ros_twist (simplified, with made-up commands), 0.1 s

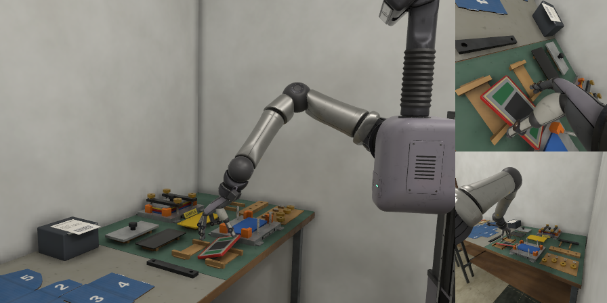R 521 -100 902, -19 4 -98, 96 -22 -20, 81, tips 13 -8 104, 20 87 105, 6 88 106, -8 34 55. Base. Camera 361 1003 1307, 12 -98 -15, -99 -13 2

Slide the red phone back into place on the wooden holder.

twist: {linear: {x: 0.000, y: 0.000, z: 0.000}, angular: {x: 0.00, y: 0.00, z: 0.00}}
gripper: {position: 0.081}
thumb: {thumb_x: 0.000, thumb_y: 0.000, thumb_z: 0.000}
index: {index_x: 0.000, index_y: 0.000, index_z: 0.000}
middle: {middle_x: 0.000, middle_y: 0.000, middle_z: 0.000}
ring: {ring_x: 0.000, ring_y: 0.000, ring_z: 0.000}
cmd_vel: {linear: {x: 0.000, y: 0.000}, angular: {z: 0.00}}
